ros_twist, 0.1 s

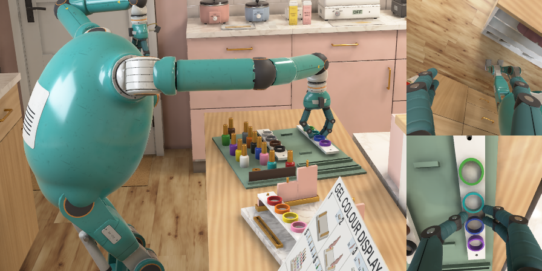R 659 -235 40, 2 -1 -100, 97 -22 2, 25, tips 0 -20 145, 12 22 147, -12 22 147. L 265 350 218, 0 0 -100, 0 -100 0, 126, tips 0 75 145, 12 -74 147, -12 -74 147. Base. Camera -465 -1842 750, 38 86 -34, 91 -42 -4

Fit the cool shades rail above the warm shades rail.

right_twist: {linear: {x: 0.001, y: 0.000, z: 0.056}, angular: {x: 0.00, y: 0.00, z: 0.00}}
right_gripper: {position: 0.009}
right_thumb: {thumb_x: 0.000, thumb_y: 0.000, thumb_z: 0.000}
right_index: {index_x: 0.000, index_y: 0.000, index_z: 0.000}
right_middle: {middle_x: 0.000, middle_y: 0.000, middle_z: 0.000}
left_twist: {linear: {x: 0.000, y: 0.000, z: 0.000}, angular: {x: 0.00, y: 0.00, z: 0.00}}
left_gripper: {position: 0.126}
left_thumb: {thumb_x: 0.000, thumb_y: 0.000, thumb_z: 0.000}
left_index: {index_x: 0.000, index_y: 0.000, index_z: 0.000}
left_middle: {middle_x: 0.000, middle_y: 0.000, middle_z: 0.000}
cmd_vel: {linear: {x: 0.000, y: 0.000}, angular: {z: 0.00}}
